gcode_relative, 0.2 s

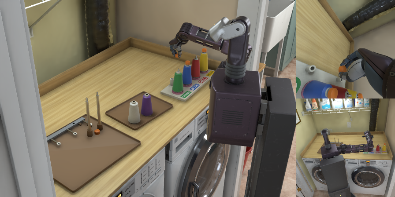R 315 -650 179, -17 -26 -95, 76 -65 4, 16, tips 12 23 104, 21 49 106, 6 53 105, -8 36 47, -18 35 43. Base. Camera 107 1213 1054, 16 -84 -52, -98 -19 0

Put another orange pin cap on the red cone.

G91 G1 X-38.4 Y-28.4 Z-2.2 A0.1 B-0.2 C-5.4 S0.9
